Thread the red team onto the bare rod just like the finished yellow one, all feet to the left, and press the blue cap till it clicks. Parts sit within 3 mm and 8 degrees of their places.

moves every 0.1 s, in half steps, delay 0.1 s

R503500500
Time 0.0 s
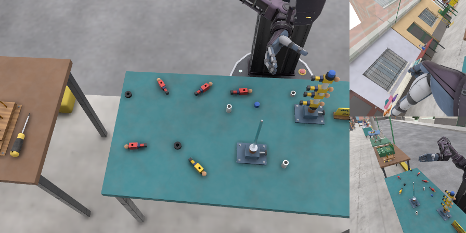C563 R564713400541487410409502458081t513490603i518589604m503590605r489590602l476588586e521714494

Rm500499500
Ri498500500m500484499r500491501l500498501
Ri496500500m500463488r500464495l502480506
Ri496500500m501454468r502447472l505455497
Rm502466464r502458456l506449473
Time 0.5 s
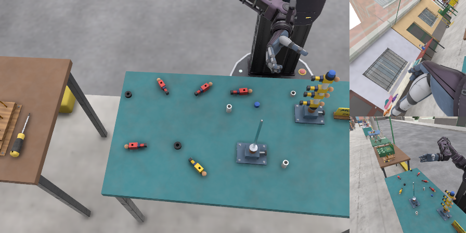C563 R564713400541487410409502458068t513490603i514589604m504551591r490551595l479564591e521714494

Rm501485474r502482464l503469461
Rm501496489l502491469
Rm500499495l500500489
Rm500500496r500500496l501500496
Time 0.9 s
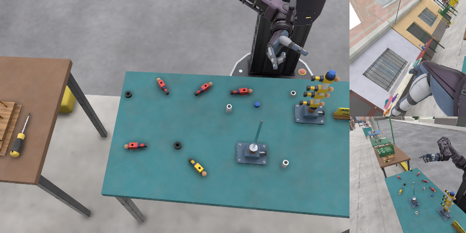C563 R565713400541487410409502458060t513489603i513588604m505536565r491533559l482532552e521714494

Rr500500498 B503496500
Rr500500498 B512486500
Rl500501499 B523473500
B531463500
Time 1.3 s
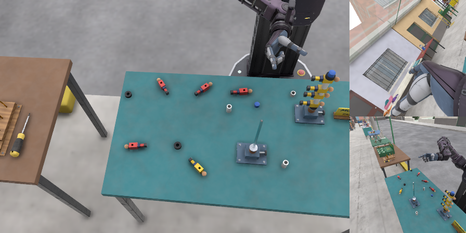C563 R562712399541487410409502458060t513489603i513588604m505536562r492533556l482532551e519714493

B533460500
B530464500
B522474500
R512494508 B511488500
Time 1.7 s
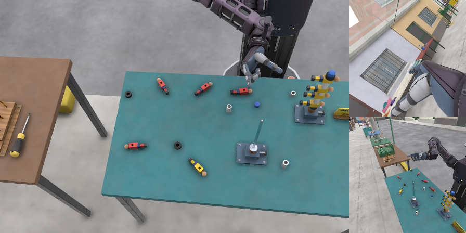C563 R542714384541487410409503458060t513489603i513588604m505536562r492533556l482533550e501714479

hold
hold
hold
hold
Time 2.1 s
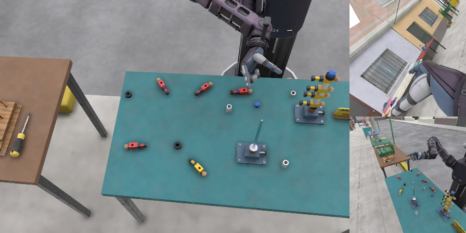C563 R544713385541487410409502458060t513489603i513588604m505536562r492533556l482533550e500714479

hold
hold
hold
hold
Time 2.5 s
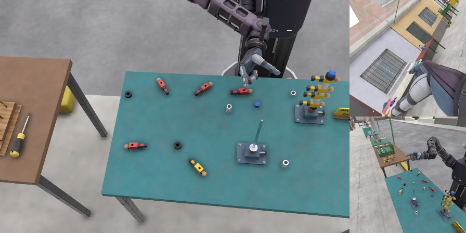C563 R543713385541487410409502458060t513489603i513588604m505536562r492533556l482533550e500714479

R503502500501500499500
R503508497504498496500
R506518492509494489500
R510528488515492481500
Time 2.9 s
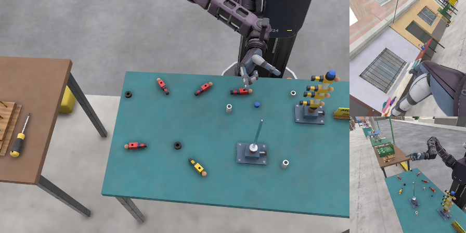C563 R543714384542488410410505458060t513489603i513588604m505536562r492533556l482533550e500714479

R518540484521488472500
R523550481528486466500
R529556481533482456500
R536562483537478446500
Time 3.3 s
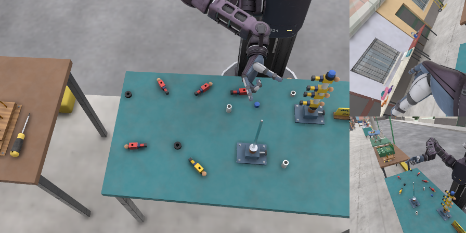C563 R547724381548493413418533453060t513489603i513588604m505536562r492533556l482533550e499718475

R544564489541476438500
R553560492542476428500
R561552498544474418500
R565540500543474411500
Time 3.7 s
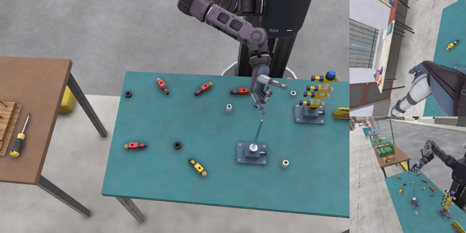C563 R555734379557493418446571456060t513489603i513588604m505536562r492533556l482533550e497722471

R564522504545476401500
R559502502545478393500e485546475
R550480500544482383500e485548478
R530460494544486377500e484554480
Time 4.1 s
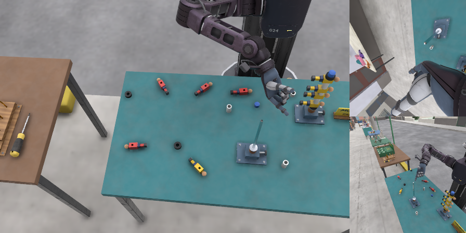C563 R568737379558474423519596481060t513489603i513588604m505536562r492533556l482533550e494732465

R505444485545492369500e482560481
R473434471543500364500e482560484
R438434457545508360500e481562488
R406444445544516362500
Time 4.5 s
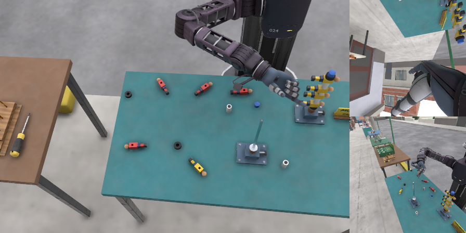C563 R565726375532459414582557503060t513489603i513588604m505536562r492533556l482533550e492740463

R372464436545522360500
R347490432545528363500e482568498
R330524434546534364500e485564498
R318558439550538369500e484562504
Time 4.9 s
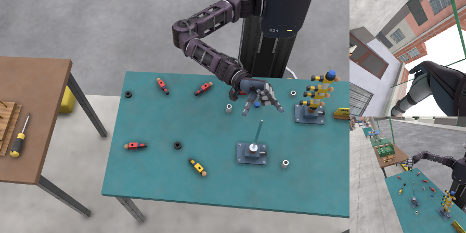C563 R538721362487480403595470494060t513489603i513588604m505536562r492533556l482533550e489751461

R321590453551540376500e486558505
R329618468551542382500e485558511
R348638486554542387500e487550512
R371650502554540396500e487544515
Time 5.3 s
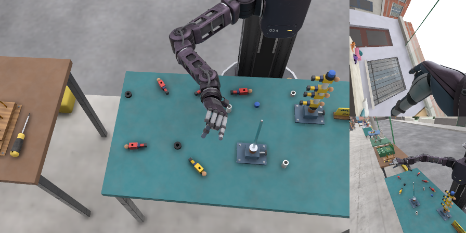C563 R500745353467541415530419450060t513489603i513588604m505536562r492533556l482533550e485765463

R392654519553538402500e488540517
R417650531550536410500e490536515
R439640540548532417500e491534517
R459628547545526425500e491530517
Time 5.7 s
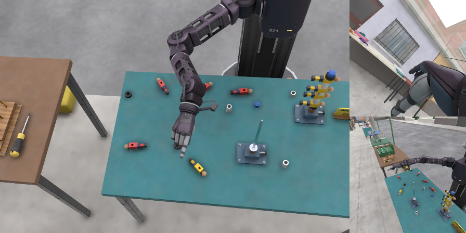C563 R483775359489580442469441425060t513489603i513588604m505536562r492533556l482533550e483772466

R474610549542522434500e494530514
R485592549539518442500
R495574545533516450500
R501558540527512459500
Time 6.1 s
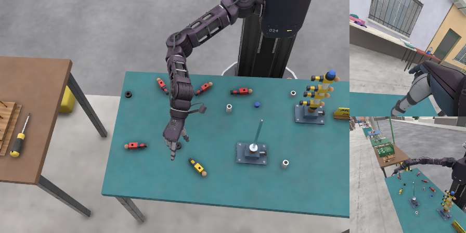C563 R480795368518591464443480420060t513489603i513588604m505536562r492533556l482533550e482777469

R504544531520508468500
R505530526515506475500
R504518516510504485500
R503506509
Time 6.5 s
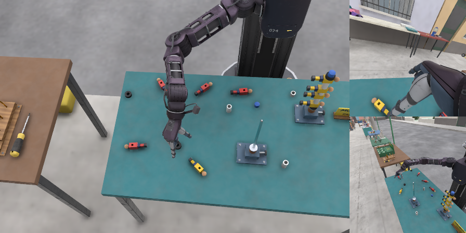C563 R481802373532590472437498422060t513489603i513588604m505536562r492533556l482533550e481778470

R503500503
hold
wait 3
R504496502
hold
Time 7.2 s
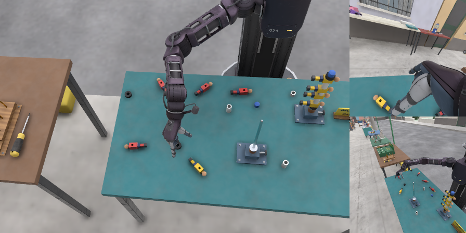C563 R481802374534590473437500422060t513489603i513588604m505536562r492533556l482533550e481778470

hold
hold
R490514515500492500500t500508501i499492501
R476534533499482499500t500512501i499488501
R463556554499474499500t500515501i500488500
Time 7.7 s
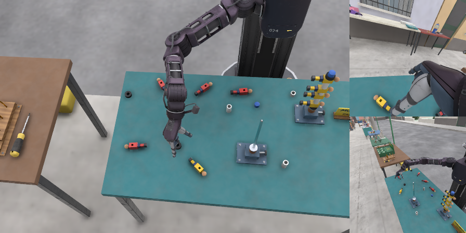C563 R480804375534590474439500420053t513494604i513582606m505536562r492533556l482533550e480779473

R455570566499468499500t500512500
R451578570499468499500t500505500i500493499
R448582570497472497500t500505500i500495500
R455580561497478497500t500509500i500492500r500501499
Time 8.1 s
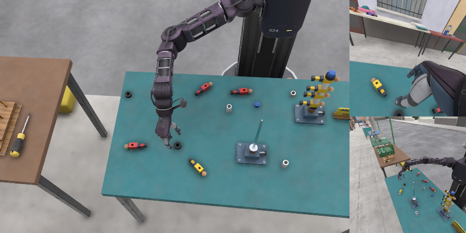C563 R472817387540590481456500410034t513507605i513570605m505536562r492533556l482533550e476783484

R466576548499482496500t500503500i500499500
R488560528500488497500t500508499i500491499m500500499
R501546513499492499500t500498500i500502500m501500500
R508526503
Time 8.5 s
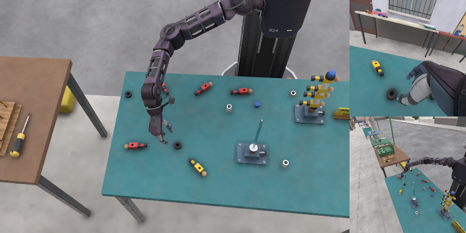C563 R466830395544588484466500406023t513514604i513563605m505536562r492534555l482533550e475787487

Rm500500501
R503500500
hold
hold
R511508498
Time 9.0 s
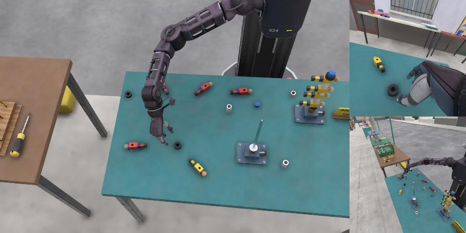C563 R467833395544588484467500406029t513511605i513568605m505536563r492534555l482533550e476788487

R521520494
R529536490
R530542488
R527540491
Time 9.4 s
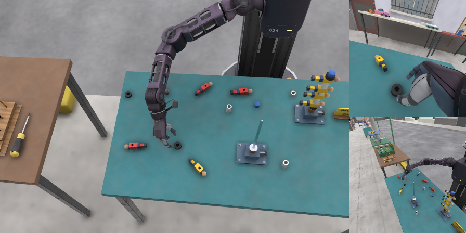C563 R471839393544588484467500406029t513511605i513568605m505536563r492534555l482533550e477790486

R520530495
R511514498
hold
hold
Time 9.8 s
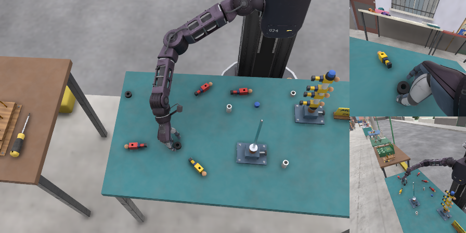C563 R473843393544588484467500406029t513511605i513568605m505536563r492534555l482533550e478792485

R501498501
hold
R501502501
R503506500
R503510500
R503512500
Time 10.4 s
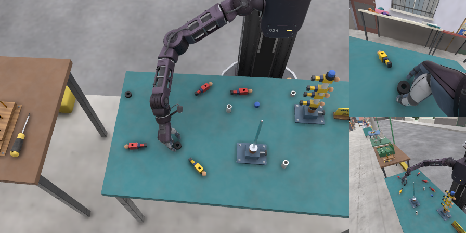C563 R473844393544588484467500406029t513511605i513568605m505536563r492534555l482533550e478793485

R503512500
R503512500
R503508500
R501498501
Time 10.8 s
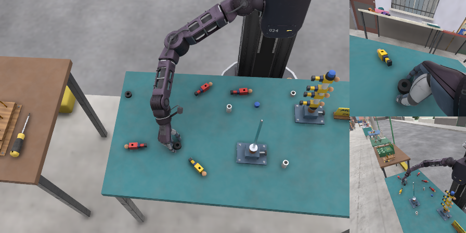C563 R473846392544588484467499406029t513510605i513568605m505536563r492534555l482533550e479794484

Rt499500500
R503498500
hold
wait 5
R503498497501500499500t500512500i500488500
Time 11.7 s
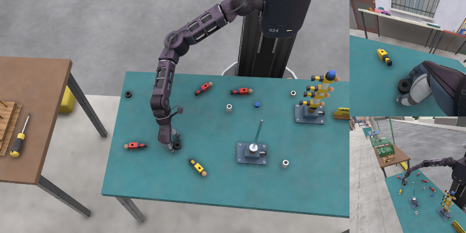C563 R473846392544588484467500406029t513510605i513568605m505536563r492534555l482533550e479794485

R503498494t500504500i500496500m500500499
Rt500505499i500495499m500500498r500500498l500500498
Rt500505499i500495499m500500497
Rm500500497r500500498l500500498
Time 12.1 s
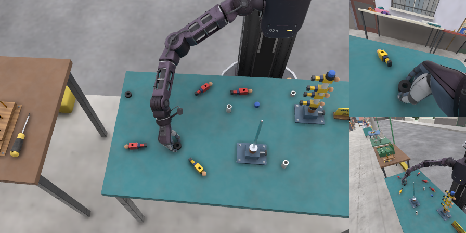C563 R474846392545588485467501406019t513517604i513561605m505537561r492534554l482533549e479794483

Rm500500497r500500498l500500498
hold
R501498501t500504500r500501498
hold
R501486501t501505499
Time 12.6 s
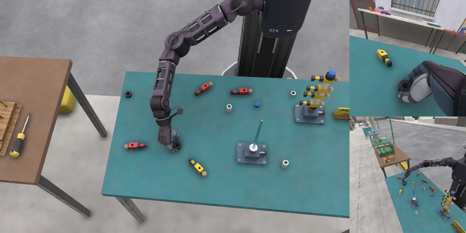C563 R474846392545588485467500406017t513518604i513559605m505537558r492534552l482533547e479794483

R504468502
R518446499t500505499i500495499
R544434497501498501500
R568430494501496501500
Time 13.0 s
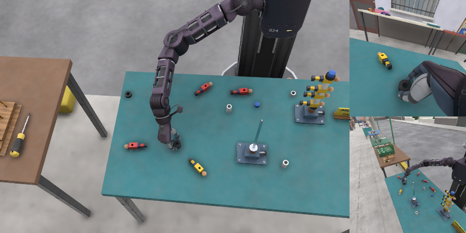C563 R475839392545588485467501406016t513519604i512560605m505536558r492535551l482533546e477790485

R584436493500494500500
R589446494500494500500
R592450494500492500500
R588454492500492500500
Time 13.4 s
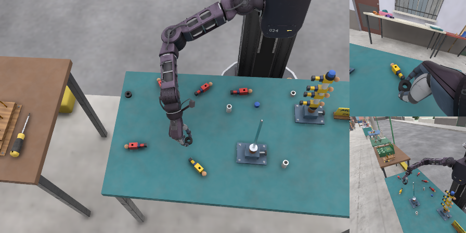C563 R491828390544589487470501405016t513519604i512559605m505536558r492535551l482533546e476787485

R580458492499492499500
R557470494500494500500
R531484498
hold
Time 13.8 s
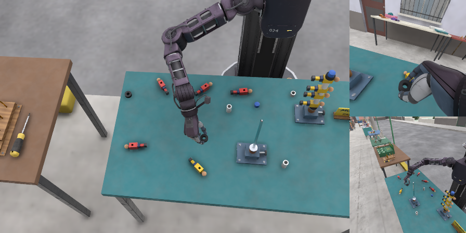C563 R504821389545589489474500403016t513519604i512559605m505536558r492535551l482533546e477786483

hold
hold
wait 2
R503496500
R503486500e499484501
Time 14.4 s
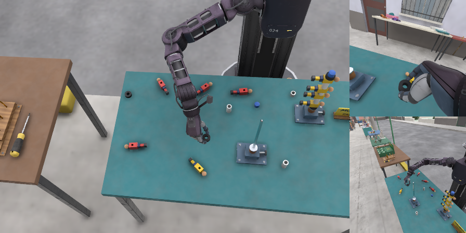C563 R504821389545589489475501403016t513519604i512559605m505536558r492535551l482533546e477786483

R503472500e499468501
R501456501t499504499i502495499e499454501
R501448501e499452501
R501444501e499452501
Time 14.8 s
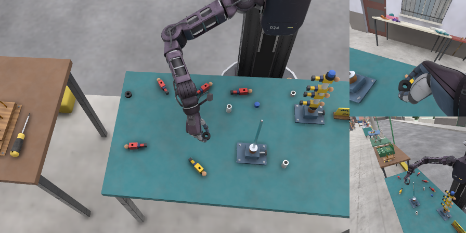C563 R504813389545589489475501403017t512519604i513559605m505536558r492535551l482533546e477779483

R501448501e499454501
R503452500e500458503
R503454500e500456500
R503456500e501456501
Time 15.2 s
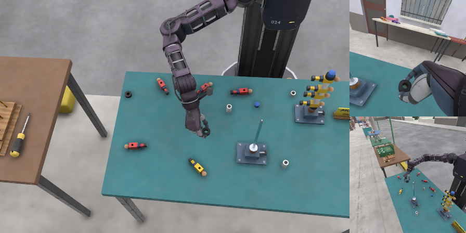C563 R504805389545589489475501403017t512518604i514559605m505536558r492535551l482533546e477773483

R501452501t501505500i500496500e500452503
R501450501e500450503
R501446501e499448501
R503452500e499454501
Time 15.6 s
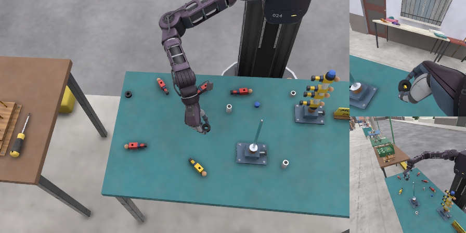C563 R504795389545589489475501403017t512519605i513559605m505536558r492535551l482533546e477761483

R503460500e500460500
R503460500e501460501
R501456501e500456503
R503460503e500456503
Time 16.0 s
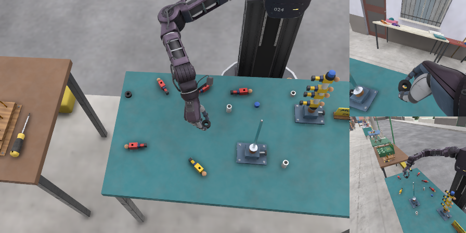C563 R504787389545589489475501403017t512519605i513559605m505536558r492535551l482533546e477753482

R503470503e500464503
Re500480503
hold
hold
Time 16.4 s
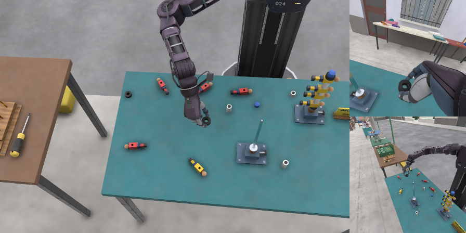C563 R504783389545589489475501403017t512519605i513559605m505536558r492535551l482533546e477748483

hold
hold
R524486497
R550472492499498501500
R581456485t502504499
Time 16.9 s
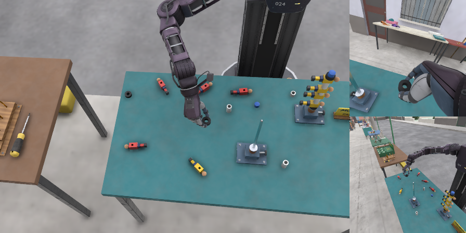C563 R506782389545589489475501403017t512519605i513559605m505536558r492535551l482533546e477748481

R600446481499496501500
R608440479500492500500
R608440479499486499500
R601444480499482499500
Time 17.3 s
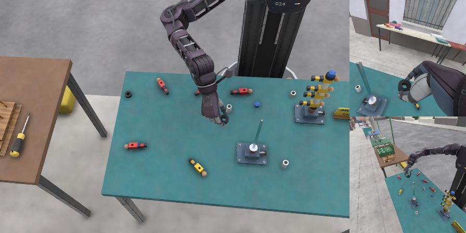C563 R524772385545589490478500402017t514519604i513559605m505536558r492535551l482533546e483749471

R590452482499482499500
R570468487501486499500
R553480492
R530490497500496500500
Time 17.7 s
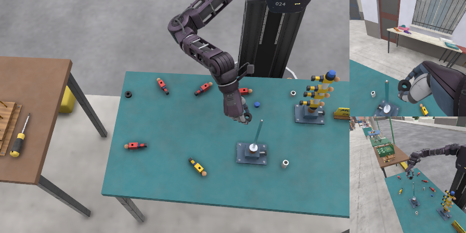C563 R540764382547588495489500401017t514519604i513559605m505536558r492535551l482533546e489748461

Re500492497
Rt499504499
hold
hold
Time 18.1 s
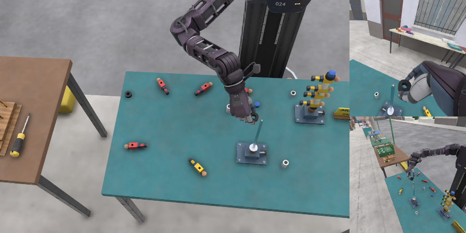C563 R542764381547588495490500401017t513519604i513559605m505536558r492535551l482533546e489747461

hold
R514500501
R527500500
R535502497
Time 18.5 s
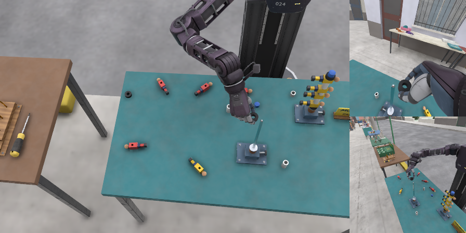C563 R544764381547588495490500401017t513519604i513559605m505536558r492535551l482533546e490747460

R535504497
R528508498
R518512499
R508514500
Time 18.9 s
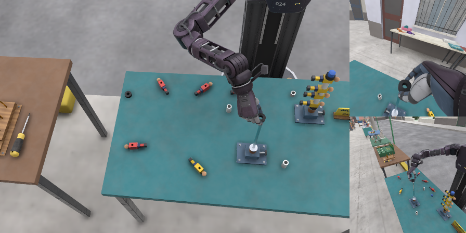C563 R549765380547588495490500401017t513519604i513559605m505536558r492535551l482533546e492748458

R504516502
R504518502
R504524502
R503540500
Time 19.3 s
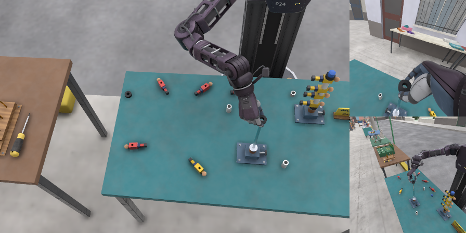C563 R550768380547588495490500401017t513519604i513559605m505536558r492535551l482533546e493750458

R501562501
R501586501
R501606501
R501616501
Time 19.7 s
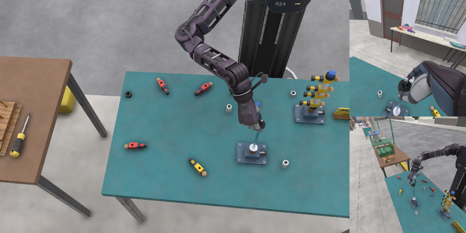C563 R550779380547588495490500401017t513518604i513559605m505536558r492535551l482533546e493755460

R501620501
R503620503e515546516
R501616501e518542513
R501616501e522542509
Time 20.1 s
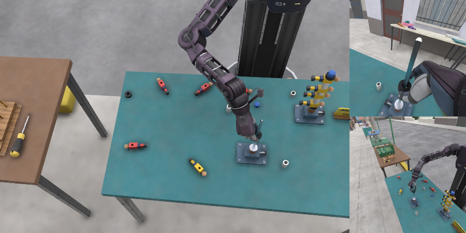C563 R550801380547588495490500400017t513518604i513559605m505536558r492535551l482533546e496764463

R501606501
R503586503
R501560501
R501536501
